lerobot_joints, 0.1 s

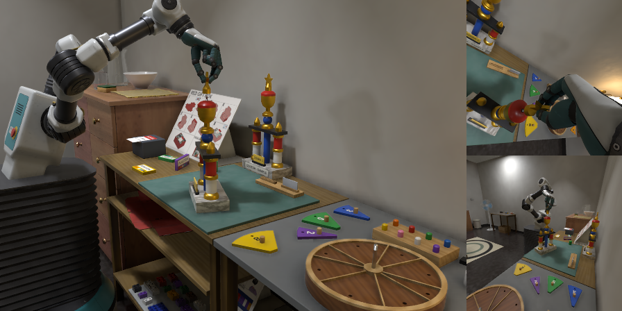R joints 46 127 85 101 -85 11, 380 -629 1107, -11 -23 -97, 90 -43 0, 2, tips 15 39 124, 23 56 125, 6 56 125, -10 42 56, -22 42 51. Torso joints 77. Base. Camera -313 -1626 1210, 60 75 -27, 78 -62 0
{"j1.pos": 45.6, "j2.pos": 127.0, "j3.pos": 84.8, "j4.pos": 100.7, "j5.pos": -84.7, "j6.pos": 11.0, "grip.pos": 2, "thumb_x.pos": 15.2, "thumb_y.pos": 39.0, "thumb_z.pos": 124.2, "index_x.pos": 23.3, "index_y.pos": 56.1, "index_z.pos": 125.3, "middle_x.pos": 5.8, "middle_y.pos": 55.9, "middle_z.pos": 125.2, "ring_x.pos": -10.5, "ring_y.pos": 42.3, "ring_z.pos": 56.0, "little_x.pos": -22.1, "little_y.pos": 42.2, "little_z.pos": 50.8, "t1.pos": 76.9, "forward.pos": 0.0, "left.pos": 0.0, "turn_left.pos": 0.0}

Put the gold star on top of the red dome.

{"j1.pos": 46.7, "j2.pos": 126.0, "j3.pos": 85.8, "j4.pos": 99.5, "j5.pos": -85.0, "j6.pos": 11.6, "grip.pos": 0, "thumb_x.pos": 17.3, "thumb_y.pos": 61.4, "thumb_z.pos": 114.4, "index_x.pos": 21.0, "index_y.pos": 44.0, "index_z.pos": 120.5, "middle_x.pos": 5.5, "middle_y.pos": 45.2, "middle_z.pos": 119.4, "ring_x.pos": -10.7, "ring_y.pos": 42.5, "ring_z.pos": 55.9, "little_x.pos": -21.7, "little_y.pos": 42.2, "little_z.pos": 50.6, "t1.pos": 76.9, "forward.pos": 0.0, "left.pos": 0.1, "turn_left.pos": 0.0}
